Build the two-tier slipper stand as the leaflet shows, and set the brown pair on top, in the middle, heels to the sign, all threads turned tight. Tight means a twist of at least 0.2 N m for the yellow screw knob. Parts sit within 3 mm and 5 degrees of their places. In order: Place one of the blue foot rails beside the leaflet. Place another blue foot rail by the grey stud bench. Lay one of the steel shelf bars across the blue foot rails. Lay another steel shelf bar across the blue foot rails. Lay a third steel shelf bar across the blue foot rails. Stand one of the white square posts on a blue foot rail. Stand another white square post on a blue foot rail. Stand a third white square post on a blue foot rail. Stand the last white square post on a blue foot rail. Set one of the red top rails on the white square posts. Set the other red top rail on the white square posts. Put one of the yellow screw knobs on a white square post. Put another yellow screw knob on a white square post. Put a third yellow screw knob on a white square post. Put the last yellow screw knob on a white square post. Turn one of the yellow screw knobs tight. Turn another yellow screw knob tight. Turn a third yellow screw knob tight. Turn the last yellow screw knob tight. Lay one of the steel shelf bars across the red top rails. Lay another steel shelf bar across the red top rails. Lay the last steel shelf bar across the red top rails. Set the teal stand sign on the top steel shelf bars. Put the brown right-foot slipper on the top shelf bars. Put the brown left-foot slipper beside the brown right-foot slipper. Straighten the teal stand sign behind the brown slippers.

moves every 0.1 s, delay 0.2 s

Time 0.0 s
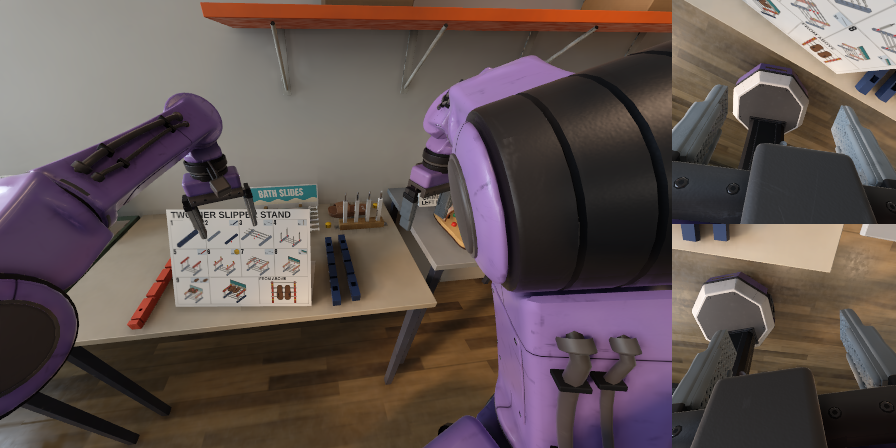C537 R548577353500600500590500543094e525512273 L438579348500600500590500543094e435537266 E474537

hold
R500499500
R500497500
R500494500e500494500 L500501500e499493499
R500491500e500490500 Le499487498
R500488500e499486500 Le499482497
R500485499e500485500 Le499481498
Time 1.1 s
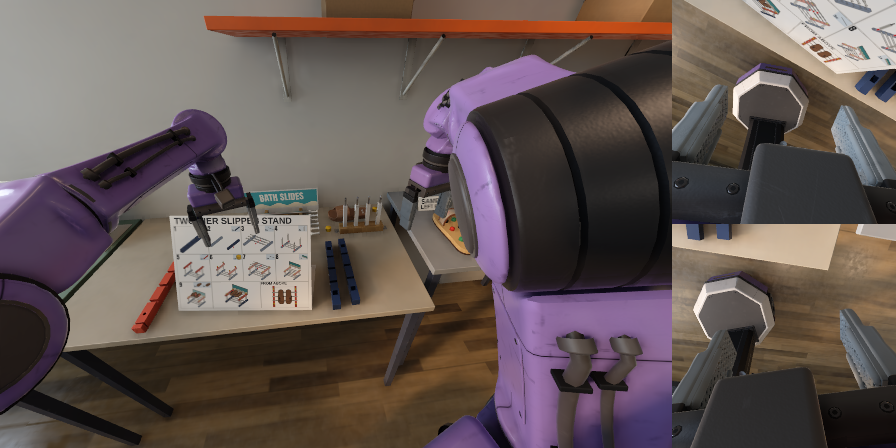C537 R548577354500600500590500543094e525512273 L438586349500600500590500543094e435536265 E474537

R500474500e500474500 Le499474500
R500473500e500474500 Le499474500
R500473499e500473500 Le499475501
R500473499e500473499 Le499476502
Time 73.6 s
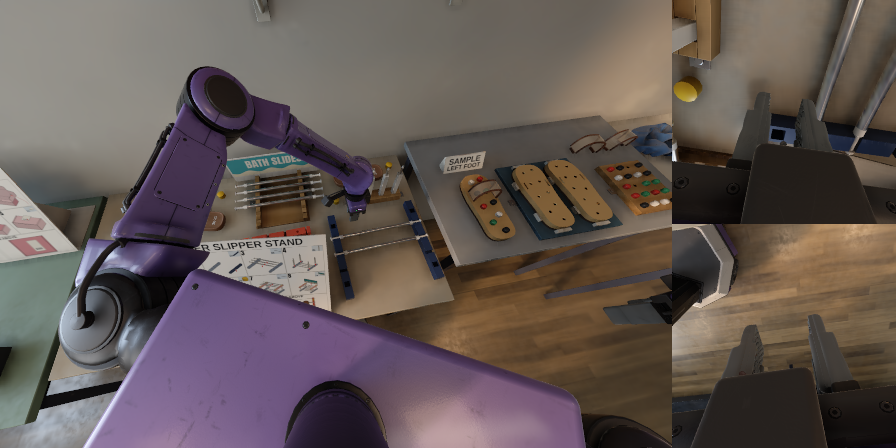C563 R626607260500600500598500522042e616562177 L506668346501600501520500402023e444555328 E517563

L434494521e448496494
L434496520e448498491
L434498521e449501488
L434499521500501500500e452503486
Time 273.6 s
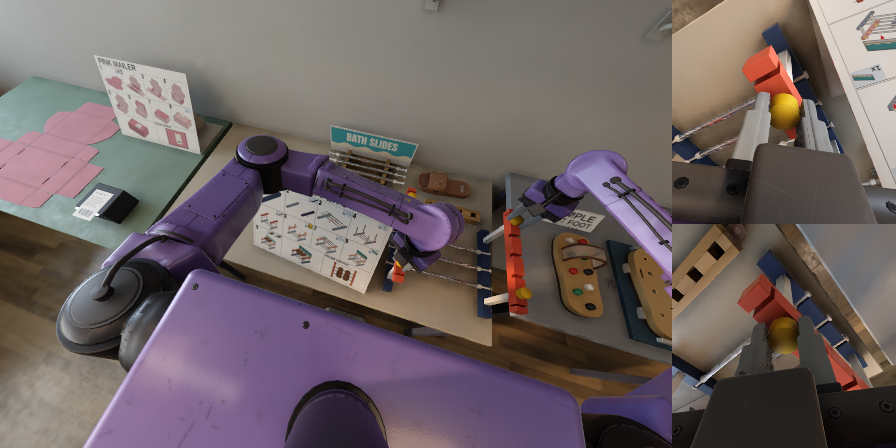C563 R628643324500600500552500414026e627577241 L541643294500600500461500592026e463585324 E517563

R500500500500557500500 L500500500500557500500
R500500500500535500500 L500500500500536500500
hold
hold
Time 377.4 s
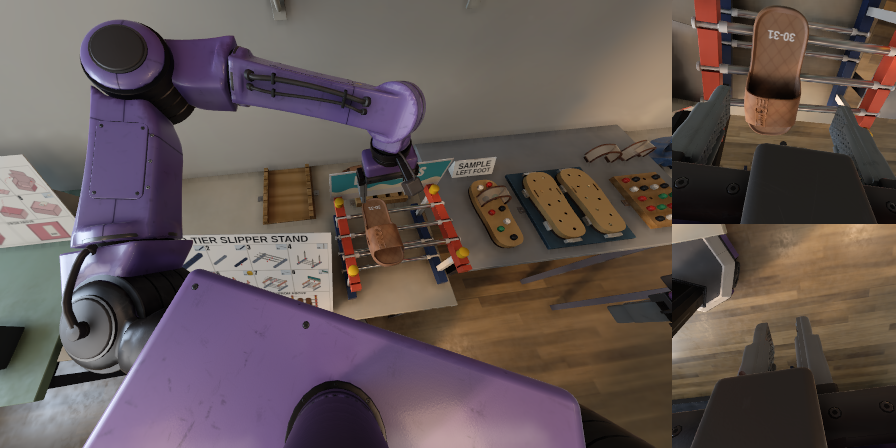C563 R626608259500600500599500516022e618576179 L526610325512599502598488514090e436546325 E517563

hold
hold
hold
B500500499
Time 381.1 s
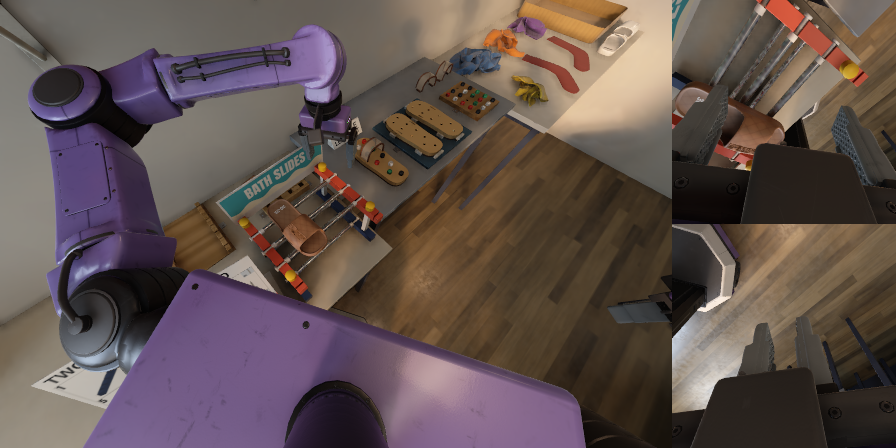C563 R626608259500600500599500516022e617576179 L490605351505600498592494462094e408555320 E517563

L443510540502524503500e479515490
L443513540502522503500e482516491
L444519539502516502500
L445524538501510501500
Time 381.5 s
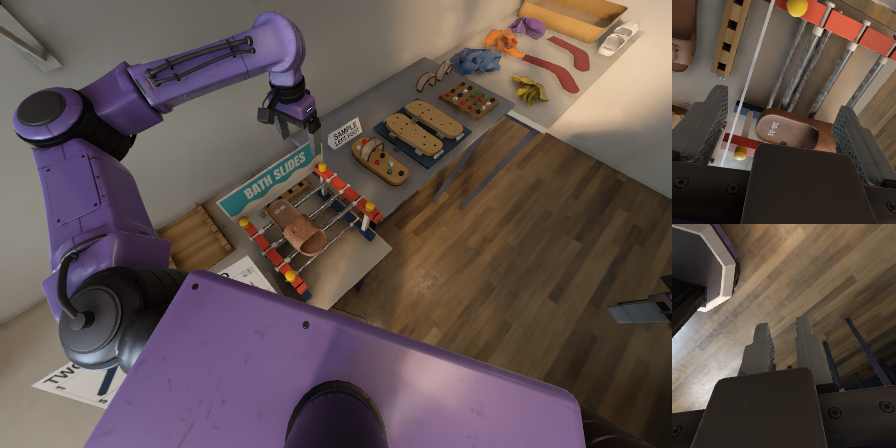C563 R626608259500600500599500516022e617576179 L468608366501600499576498434094e400560317 E517563

L447529537501504501500
L450535536
L454542533e496519499
L457548530
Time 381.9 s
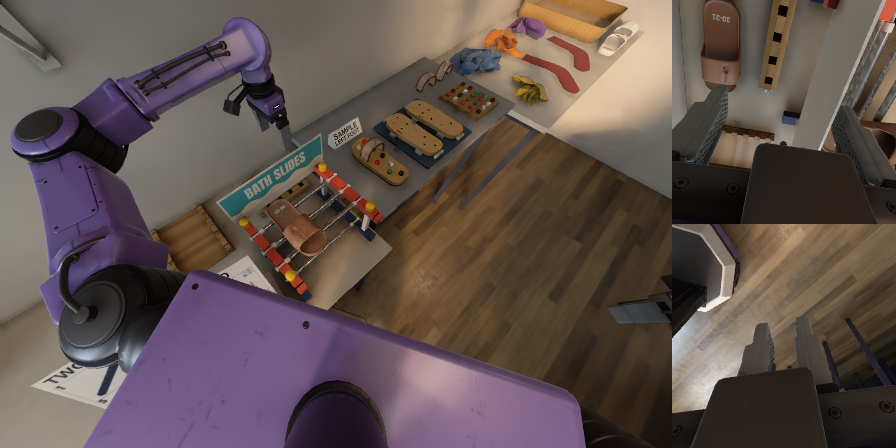C563 R626607259500600500599500516022e618576179 L451615378500600499570499428094e396565315 E517563

L462554526
L467558523
L474563519
L480566515e512525507
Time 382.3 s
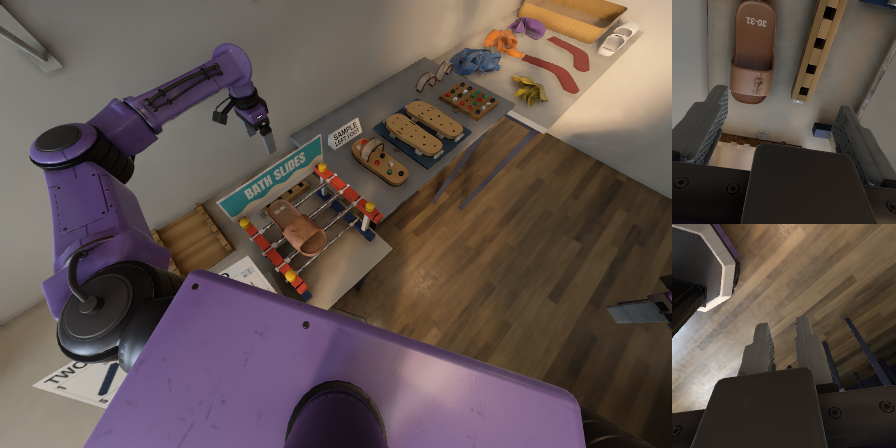C563 R626608259500600500599500516022e617576179 L437632388500600499570499428094e397572315 E517563

L486568511e513527505
L491567507e515528506
L495562504
L498553502
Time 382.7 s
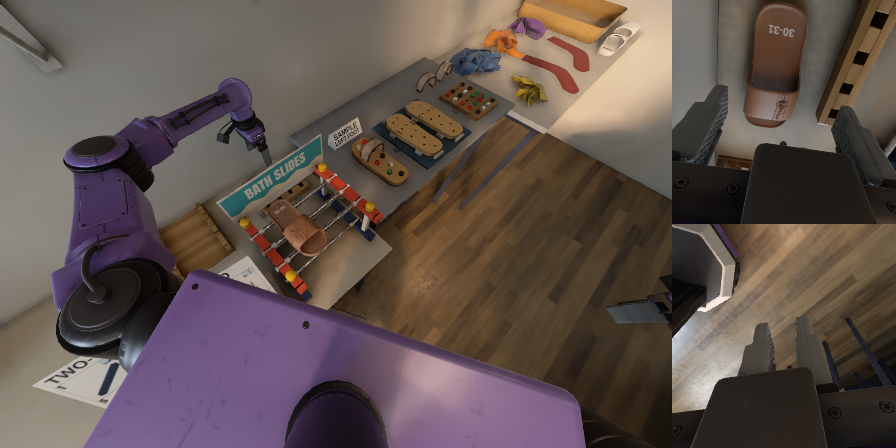C563 R626608259500600500599500516022e617576179 L430655393500600499570499428094e401581317 E517563

L500535501
L502518500
hold
L501501500
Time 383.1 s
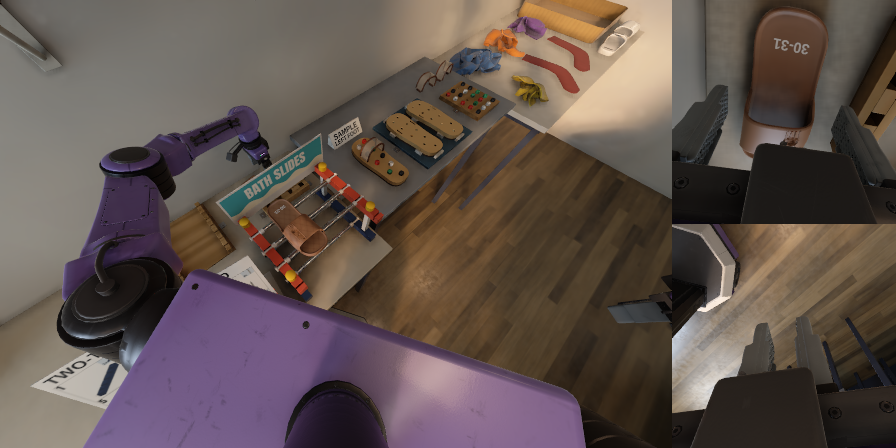C563 R626607259500600500599500516022e617576179 L428671393500600499570500428094e405586319 E517563

hold
hold
L502510501
L503520502500499500500
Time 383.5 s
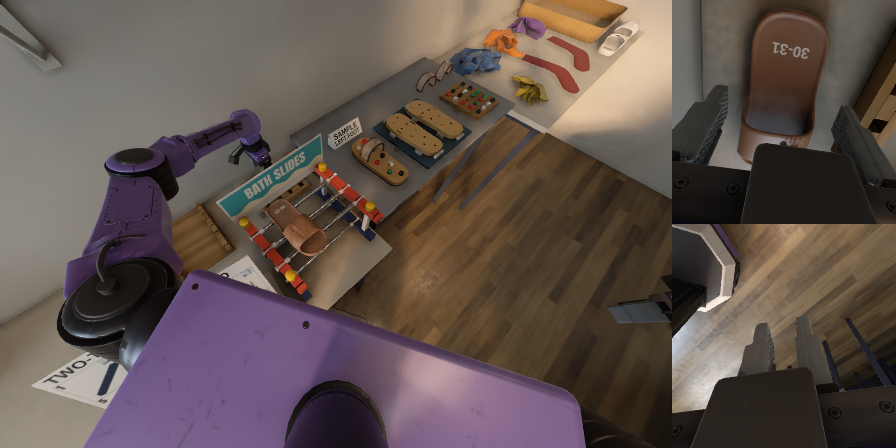C563 R626607259500600500599500516022e617576179 L429671394500600500570500428094e406586319 E517563

L502530502
L501533502
L500530501
L500525500
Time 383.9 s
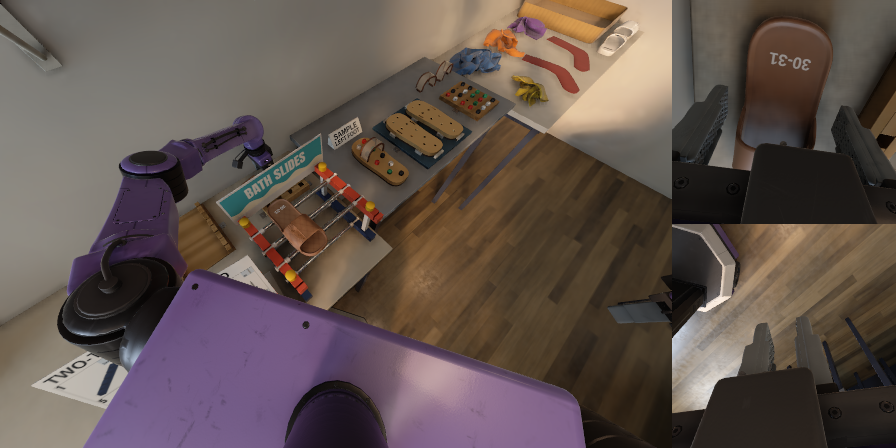C563 R626607259500600500599500516022e617576179 L429680394500600499570500429094e411590320 E517563

L500515499
hold
hold
hold
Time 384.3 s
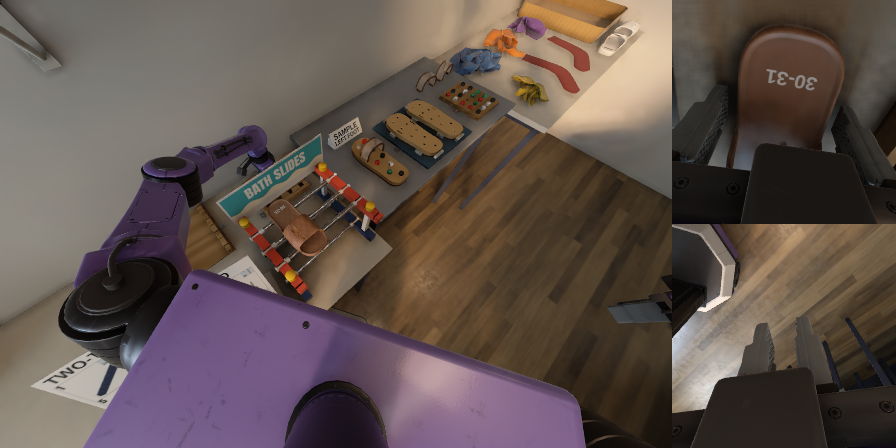C563 R626607259500600500599500516022e617576179 L430686394500600500570500429094e414593321 E517563

L499500500500500500473
hold
hold
L500500500
L500498500
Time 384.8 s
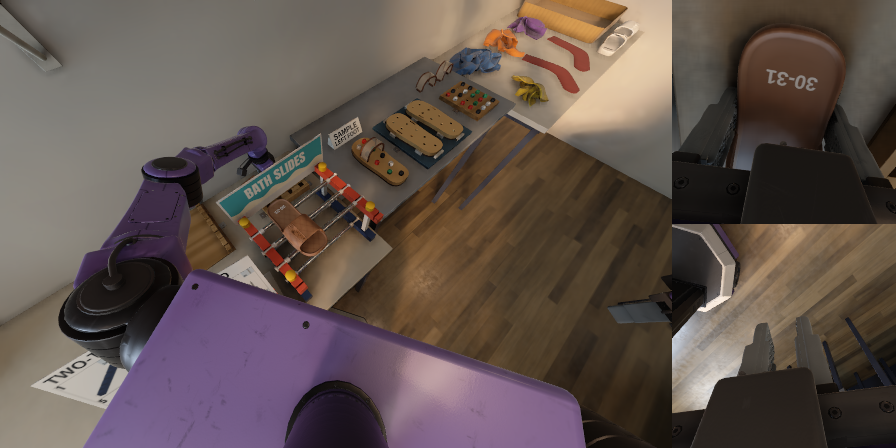C563 R626607259500600500599500516022e617576179 L429686394500600500570500429075e414594321 E517563

L500487500e491496497
L501473500
L501457499500499500500
L502446498500498500500
L503438496500497500500
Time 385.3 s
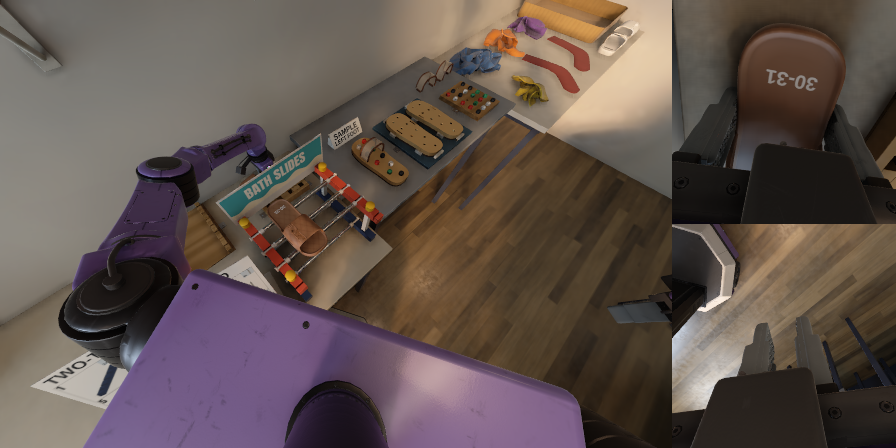C563 R626608259500600500599500516022e617576179 L430681394500600500570500429075e410590320 E517563

L506434495500496500500e475472491
L507433493499494500500
L509433492499493500500
L511433490499491500500
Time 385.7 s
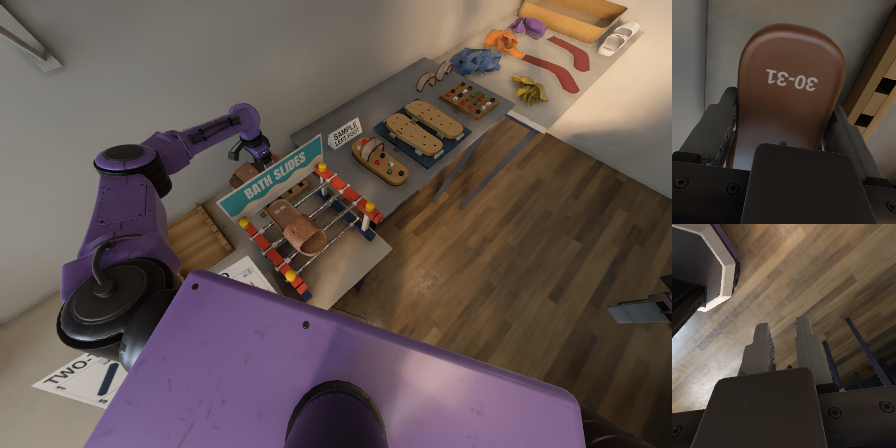C563 R626608259500600500599500516022e617576179 L431658393500600501574501432075e401580317 E517563

L513433488499489500500
L516434486499487500500e490478494
L517435484499485500500e494480496
L520437481499484500500e494480494
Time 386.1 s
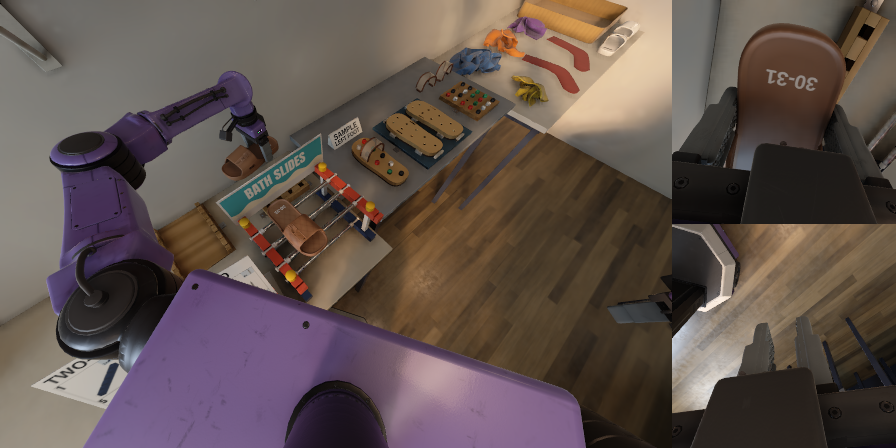C563 R626608259500600500599500516022e618576179 L434638390500600501580500441075e396571315 E517563

L522438480499482500500e497478496
L524441477499480500500e499477497
L526443476499478500500e501477498
L528449475499477500500
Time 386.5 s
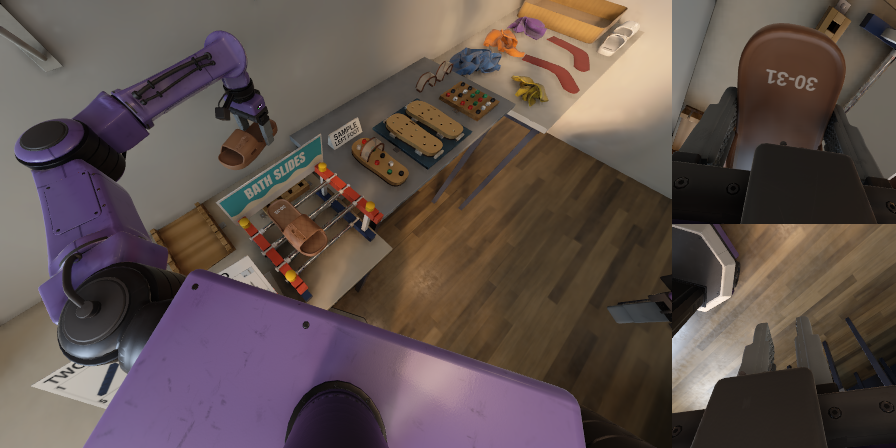C563 R626607259500600500599500516022e618576179 L441616383500600500590500457075e395564313 E517563

L528455474499477500500
L528462474499477500500
L528467474499477500500
L528473474499476500500
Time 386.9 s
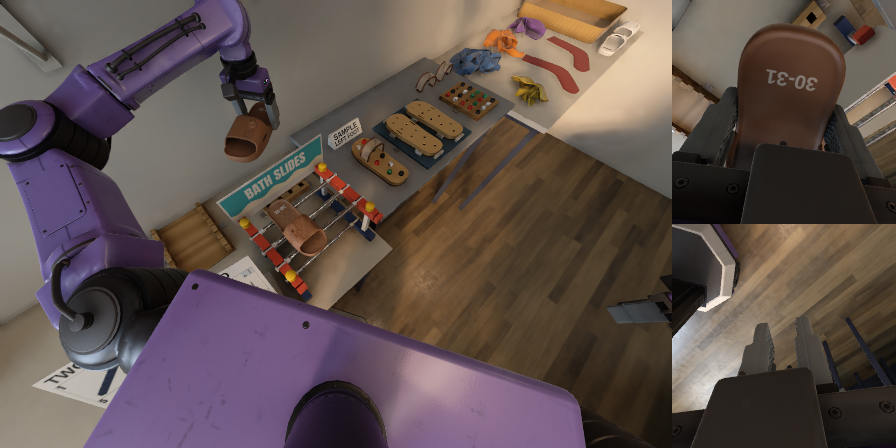C563 R626608259500600500599500516022e617576179 L450600375500600500599500483075e395557313 E517563

L529479474500476500500e507483500
L528485474500477500500e506487500
L528491475500477500500e506490501
L527499475499477500500
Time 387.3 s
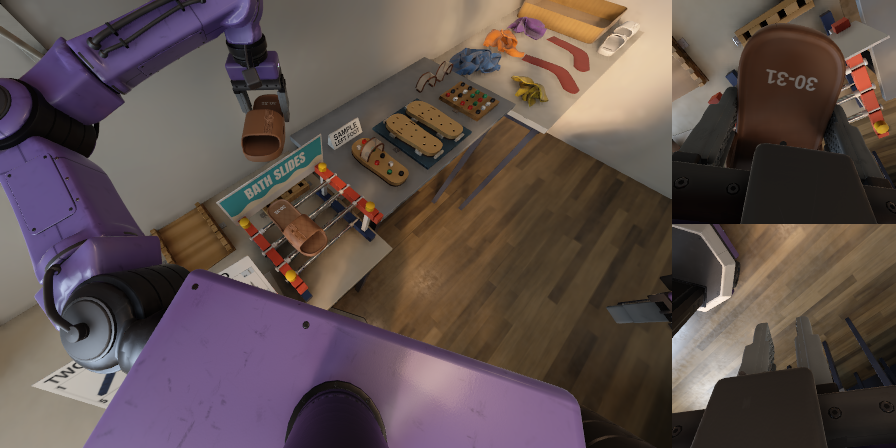C563 R626608259500600500599500516022e617576179 L460591366500600500599500511075e397550312 E517563

L527506475499477500500
L527516474499477499500
L528525474500477499500
L526539476500478499500
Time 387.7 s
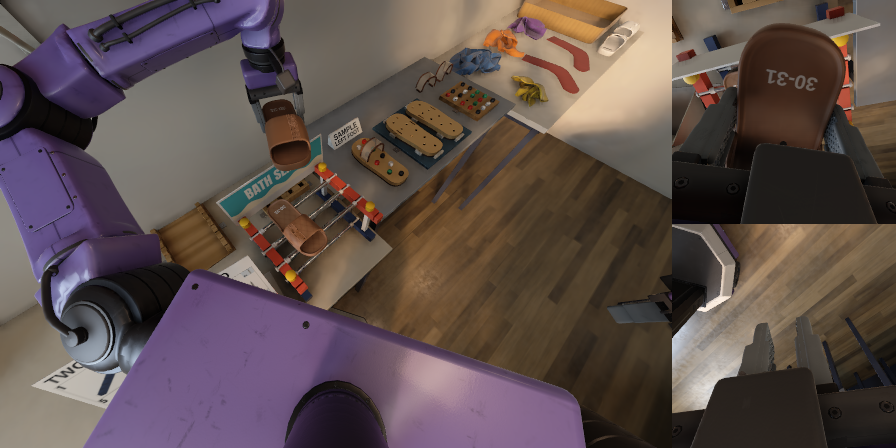C563 R626608259500600500599500516022e617576179 L469591357500600500592500538075e400547313 E517563

L523550478500480500500e506511508
L519559482499484500500e506517510
L515563486500487499500e507521511
L511565490500491499500e505523510
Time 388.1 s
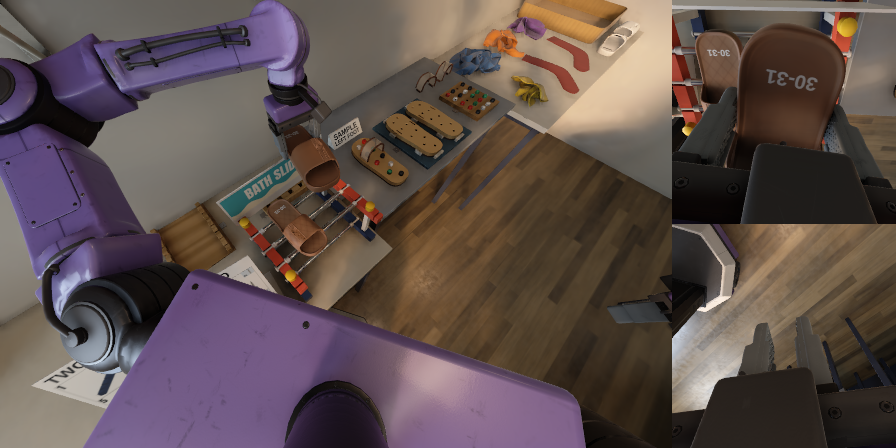C563 R626608259500600500599500516022e617576179 L478604349500600500580500560075e402550316 E517563

L507566493500494499500e504524509
L504560496e504524508
L502551498500498500500
L501533499
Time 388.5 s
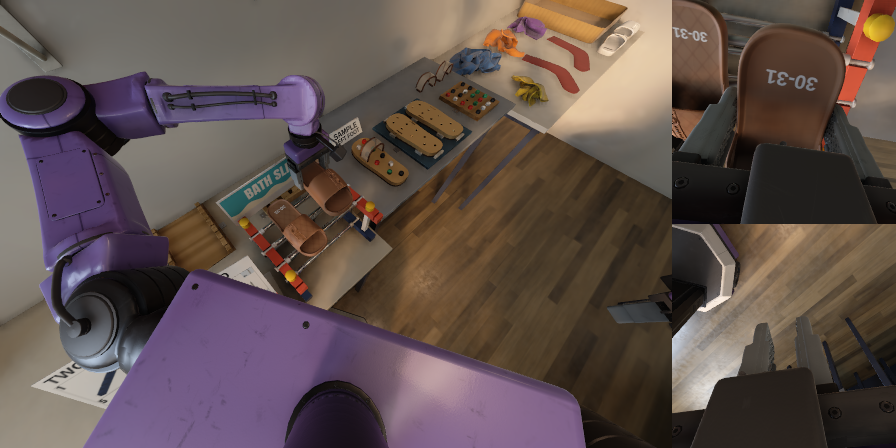C563 R626608259500600500599500516022e617576179 L482626346500600500572500569075e404557319 E517563

hold
hold
L499500500
hold
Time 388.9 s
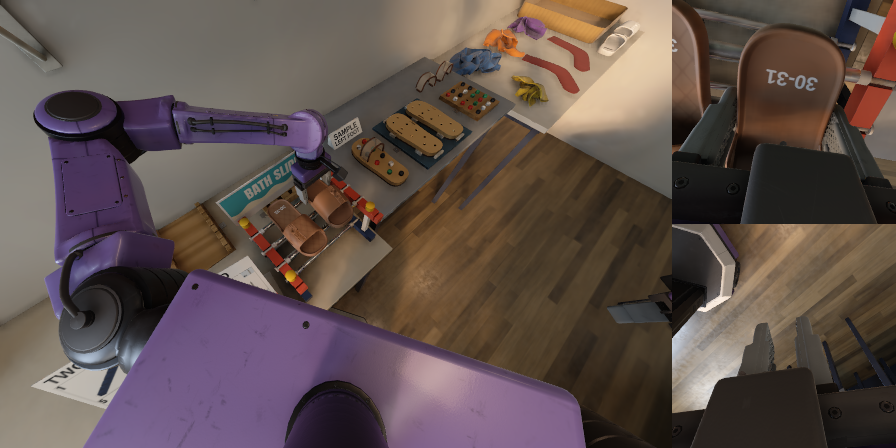C563 R626608259500600500599500516022e617576179 L482637345500600500572500570075e405561320 E517563

hold
L499508499
L499515498
L499519497
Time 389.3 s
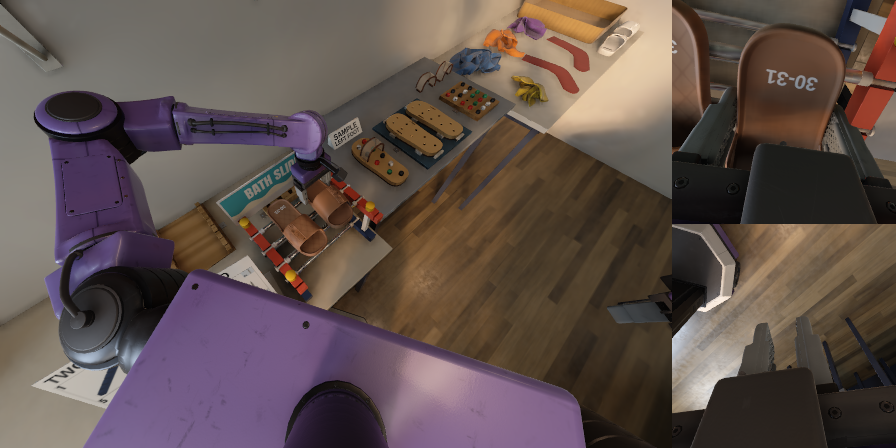C563 R626608259500600500599500516022e617576179 L482637345500600500572500570075e405561320 E517563

L499516499
L499510499500501499500
L500505500
hold
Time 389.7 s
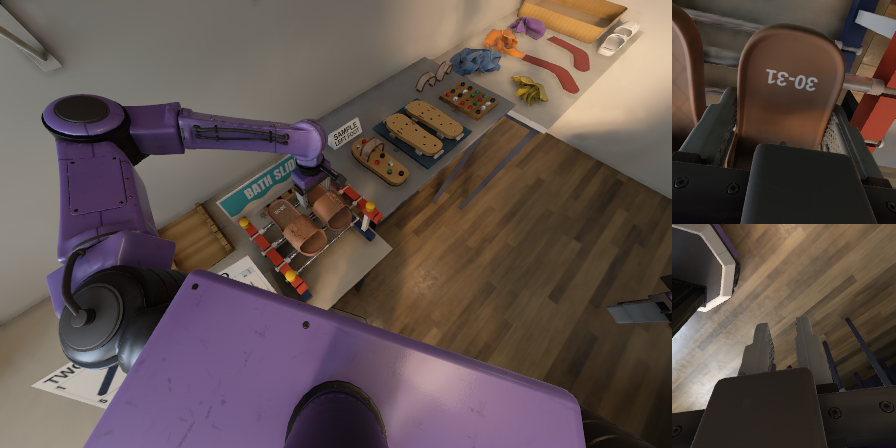C563 R626608259500600500599500516022e617576179 L482643345500600500572500570075e406563321 E517563

L500500500500500500500
hold
hold
hold
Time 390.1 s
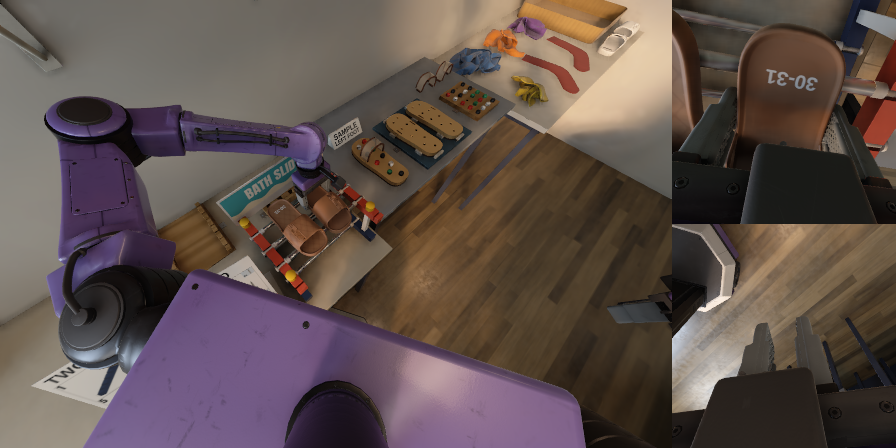C563 R626608259500600500599500516022e617576179 L482644345500600500572500569075e406563321 E517563

hold
L500500500500500500515
hold
hold
hold
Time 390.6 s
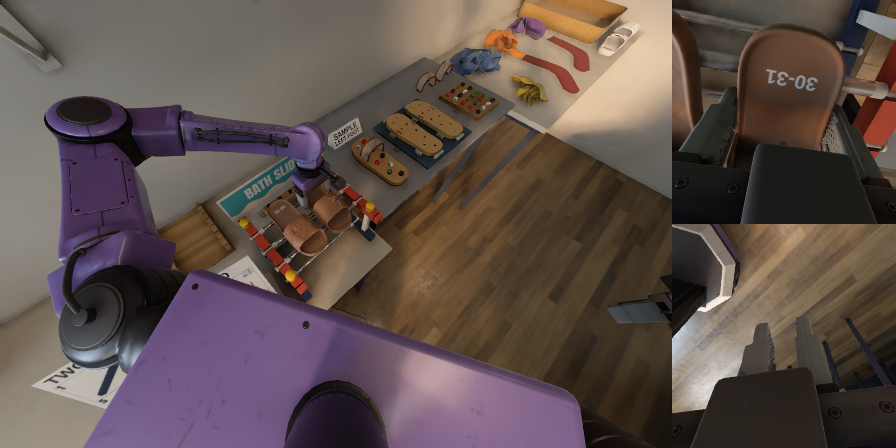C563 R626608259500600500599500516022e617576179 L482644345500600500572500569090e406563321 E517563

L500494500
L500484500e497497498
L499470499e493491495
L496457497e490485492
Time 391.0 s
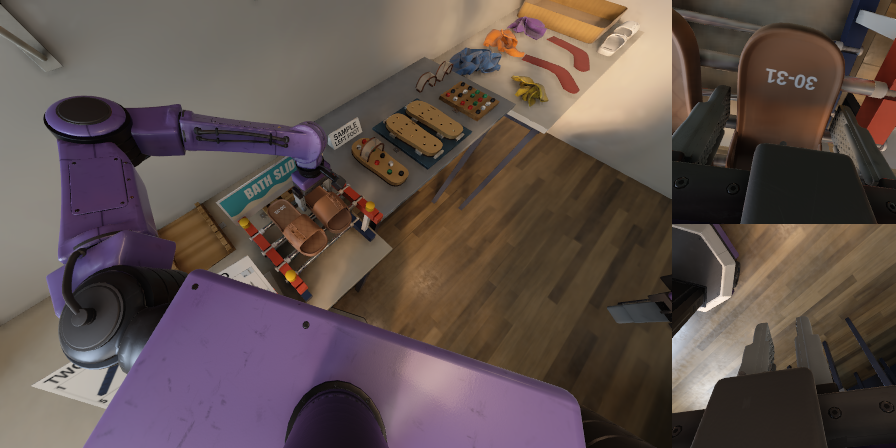C563 R626608259500600500599500516022e617576179 L482641345500600500572500569090e405562320 E517563

L492448493e486480488
L487443490e484479485
L484441487e481480482
L481441485e480481480
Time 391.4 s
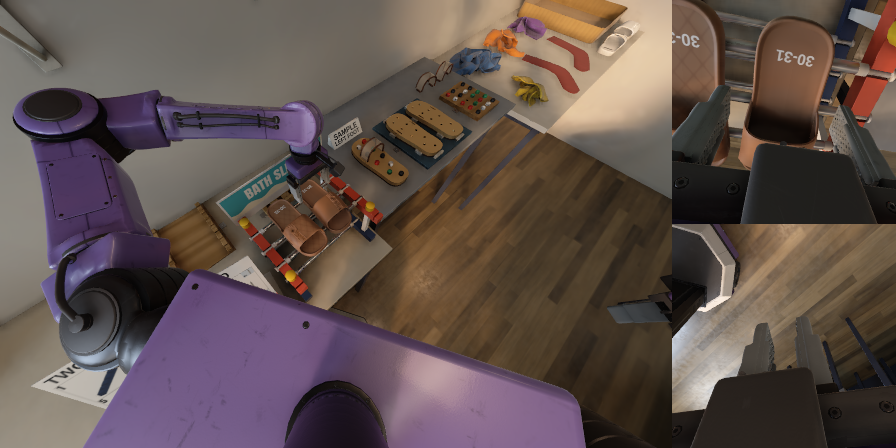C563 R626608259500600500599500516022e617576179 L480626343501600500572499569090e401557317 E517563

L481446484e481484480
L482454485e483488482
L486467488
hold
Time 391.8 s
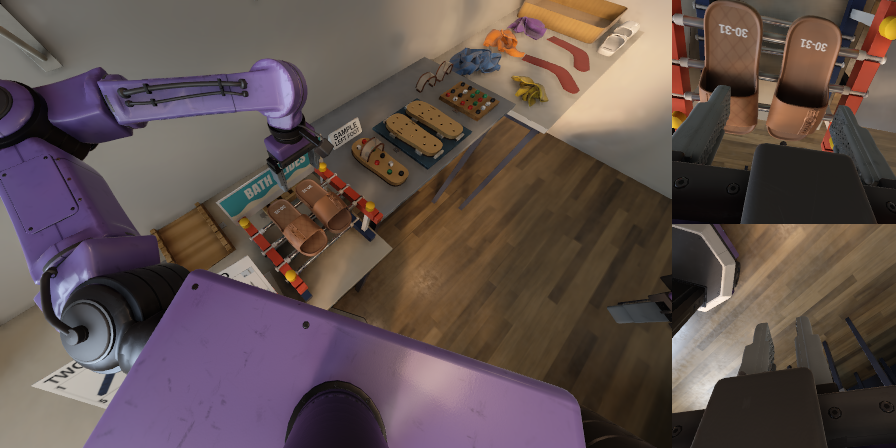C563 R626608259500600500599500516022e618576179 L474607338501600500572499569090e394551310 E517563

L497493498
hold
hold
hold
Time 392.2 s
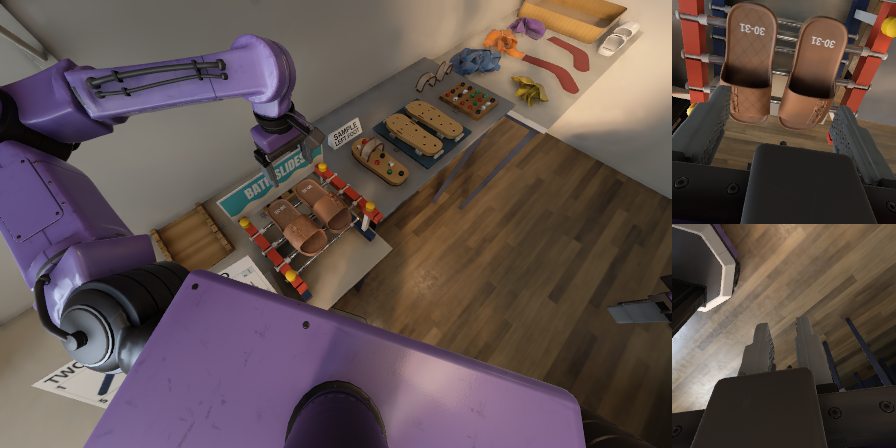C563 R626608259500600500599500516022e617576179 L472603336500600500572500569090e392550308 E517563

L496499503500507500460
L493498507500515500460
L491498510500521500460
L490498511500523500471
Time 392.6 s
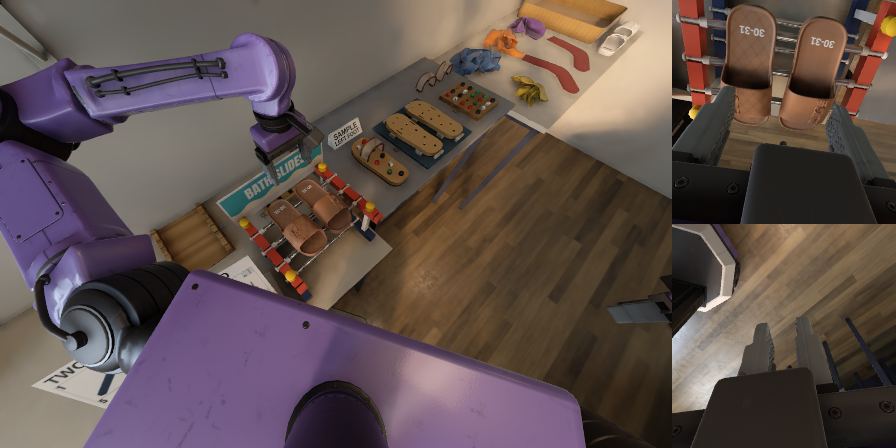C563 R626608259500600500599500516022e617576179 L471602337500600500577500564051e392550308 E517563

L490499511500523500500
L490499511500523500500
L490499511500522500500
L490499511501522500500e497507499
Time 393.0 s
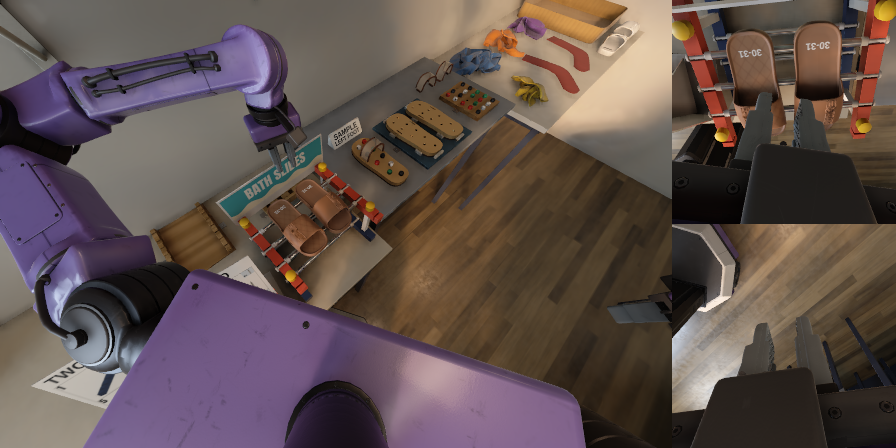C563 R626608259500600500599500516022e617576179 L467602341500600500591500541022e391552307 E517563

L490500511501523500500e496509499
L490500511500523500500e497509500
L490500511500523501500
L490501511500522500500
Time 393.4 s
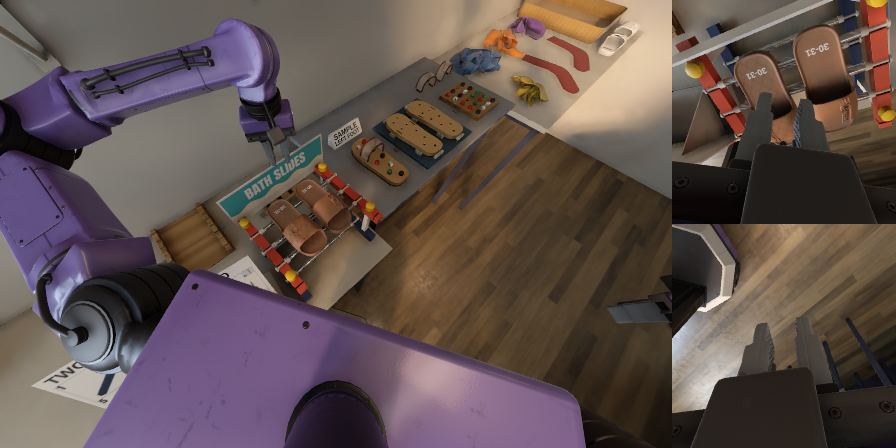C563 R626608259500600500599500516022e617576179 L463602345500600500599500511022e389555307 E517563

L490502511500523500500
L490502511500523500500
L490503510500523500500
L491504510500522500500
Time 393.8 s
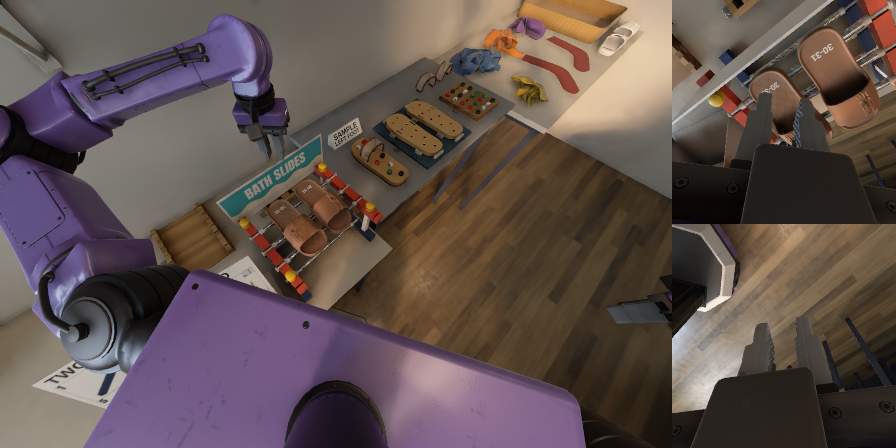C563 R626608259500600500599500516022e617576179 L460602349500600500599500487022e388557306 E517563

L491505510501522500500
L491507510501523500500
L492509509500523500500
L493510508500523500500e499510501
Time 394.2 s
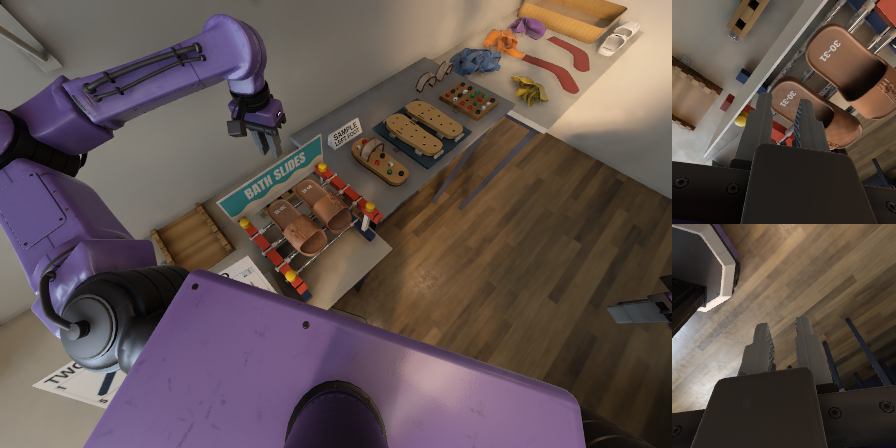C563 R626608259500600500599500516022e617576179 L457604353500600500591500458022e388558306 E517563

L495511506500523500500
L496513504500522500500
L497517503500518500500
L498519501501514500500
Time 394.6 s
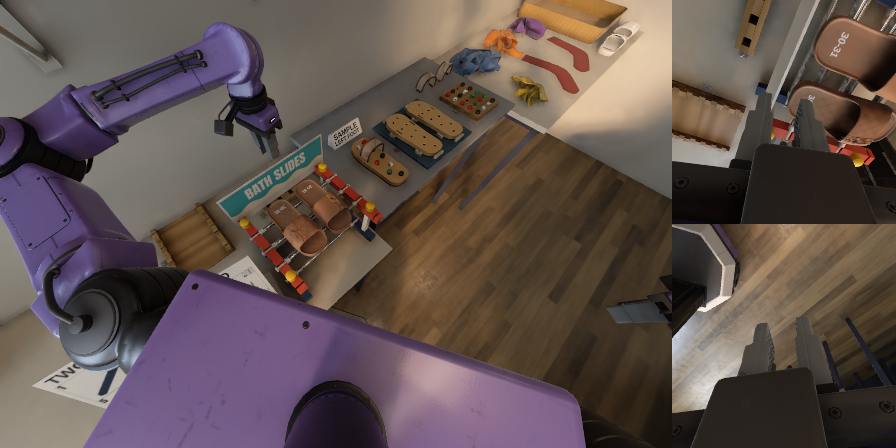C563 R626608259500600500599500516022e617576179 L455608355500600500578500438022e387562306 E517563

L499515500
L500508500500504500500
hold
hold
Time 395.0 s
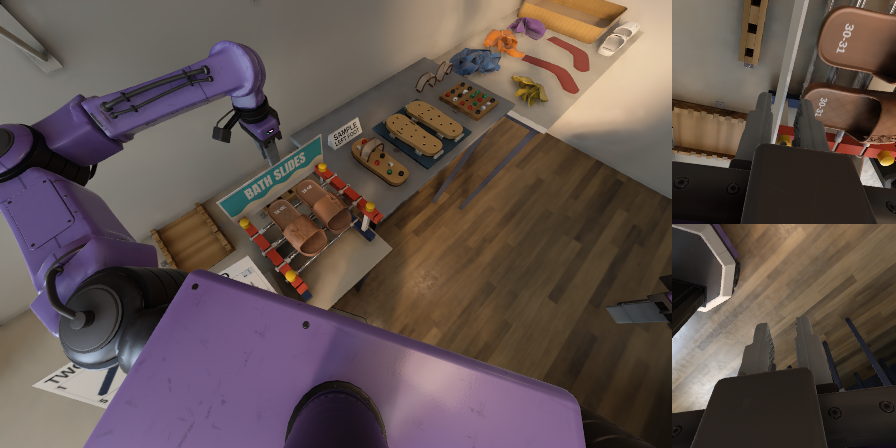C563 R626608259500600500599500516022e617576179 L455613355500600500570500428022e387563306 E517563

hold
L501511500
L502522500
L502528500
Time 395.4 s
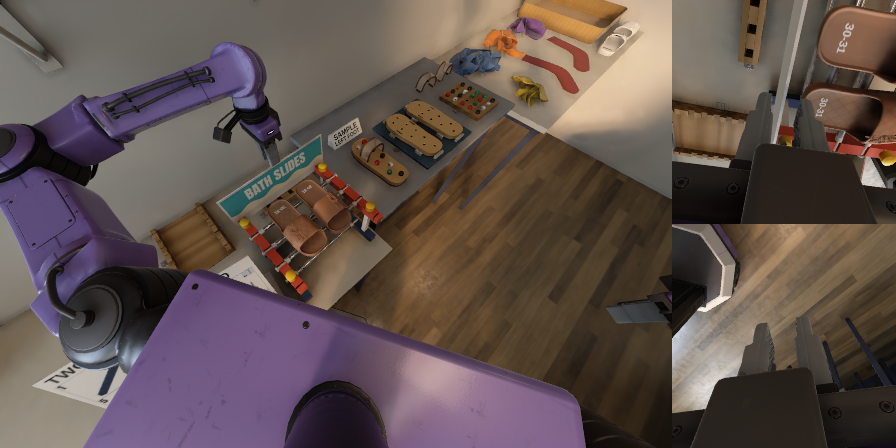C563 R626608259500600500599500516022e617576179 L455614355500600500569500428022e387564306 E517563

L501526501
L500517500501501500500
hold
hold
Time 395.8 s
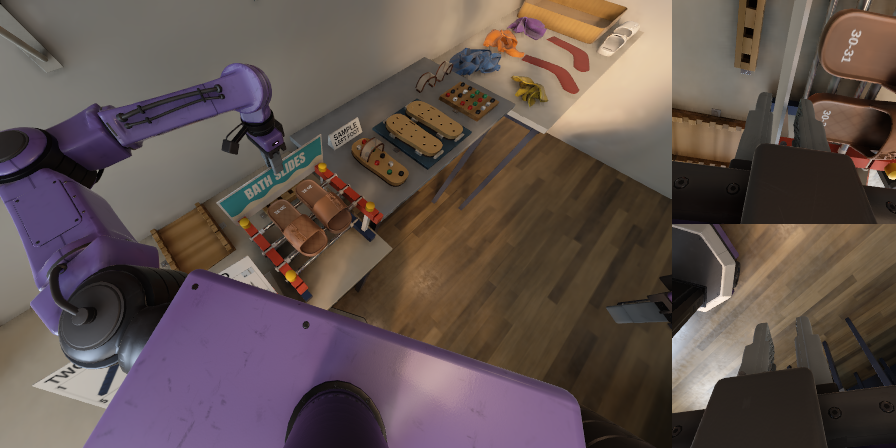C563 R626608259500600500599500516022e617576179 L456623355500600500569500428022e387566306 E517563

L500500500500500500500
hold
hold
L500500500500500500478
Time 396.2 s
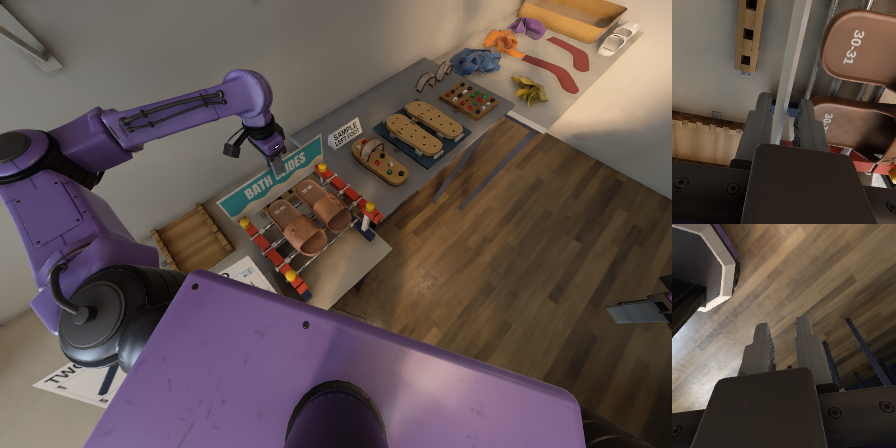C563 R626608259500600500599500516022e617576179 L456623355500600500569500428022e387566306 E517563

hold
hold
hold
hold
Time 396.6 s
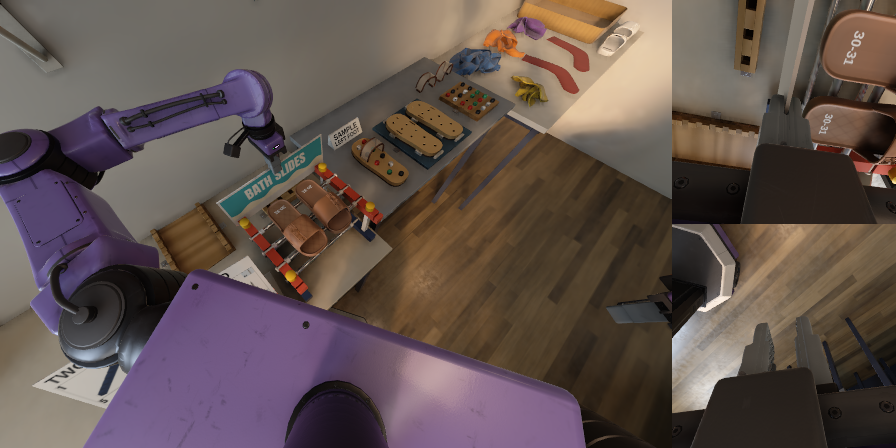C563 R626608259500600500599500516022e617576179 L456623355500600500569500428002e387566306 E517563

L499499500
L499499499
L498500499
hold
L499500499
hold
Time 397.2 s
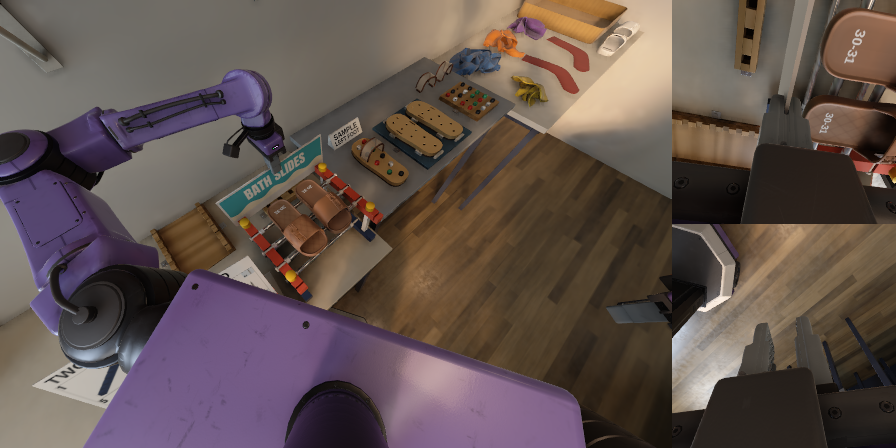C563 R626608259500600500599500516022e617576179 L455623355500600500569500428002e387566306 E517563

hold
L500500500500500500515
hold
hold
hold
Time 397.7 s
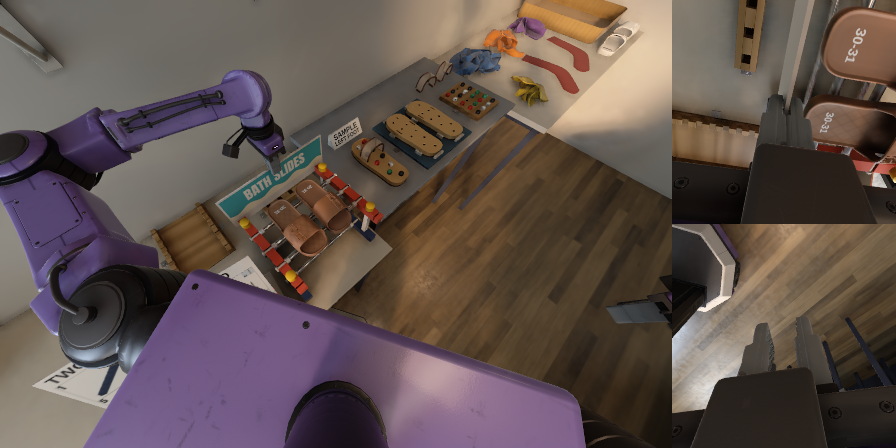C563 R626608259500600500599500516022e617576179 L455623355500600500569500428017e387566306 E517563

L500498500
L500488500
L501476498
L507464492e502492501
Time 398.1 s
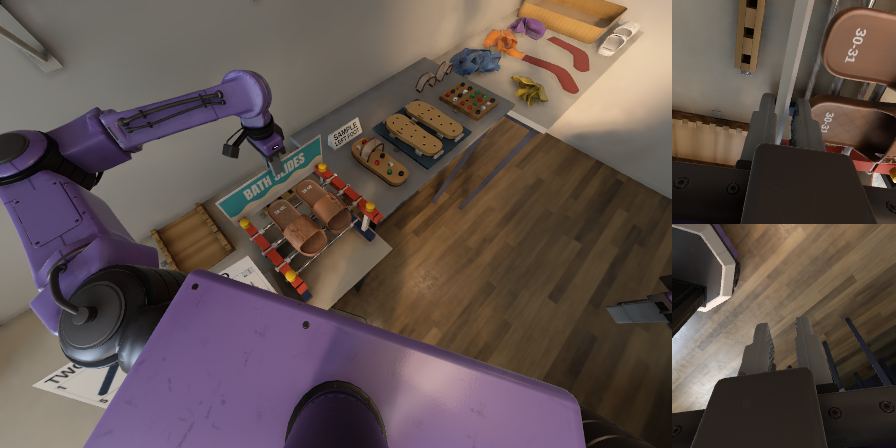C563 R626608259500600500599500516022e617576179 L455623355500600500569500428017e387565306 E517563

L516457483
L527458471
L536463462
L541471456
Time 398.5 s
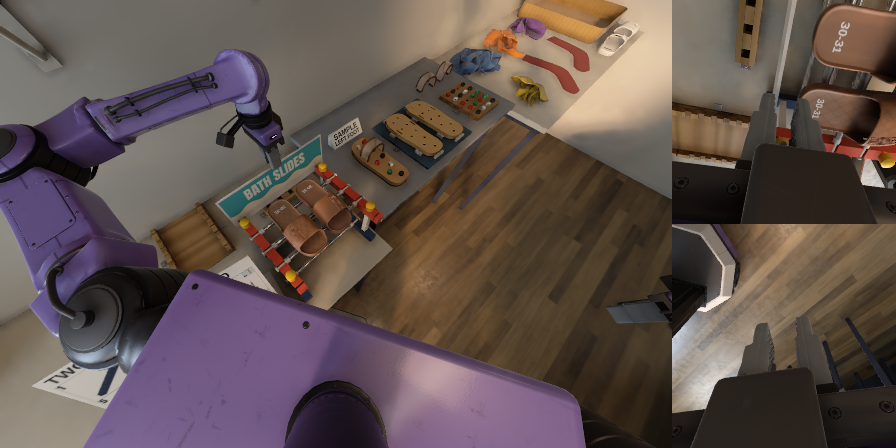C563 R626608259500600500599500516022e618576179 L458610351500600500569500428017e388561306 E517563

L542477455499500500540e520482514
L538482458499500500540
L532487465499500500540
L520492477499500500532
